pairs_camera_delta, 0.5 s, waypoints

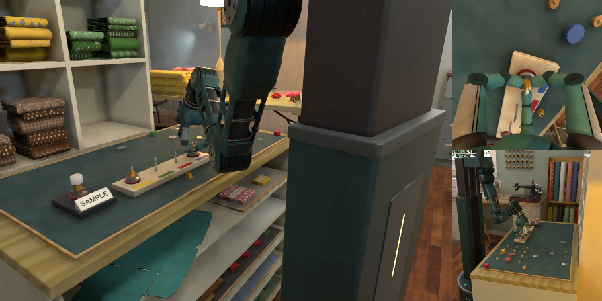R -106 1 1010, 1 95 32, 68 23 -70, 16, tips 0 -17 136, 14 8 136, -14 8 136. Base. Camera 1145, -1 -95 -32

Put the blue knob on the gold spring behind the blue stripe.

position x=+0 y=-1 z=+0 grip=+11 thumb thumb_x=+0 thumb_y=-5 thumb_z=+0 index index_x=+5 index_y=+3 index_z=+0 middle middle_x=-4 middle_y=+2 middle_z=+0
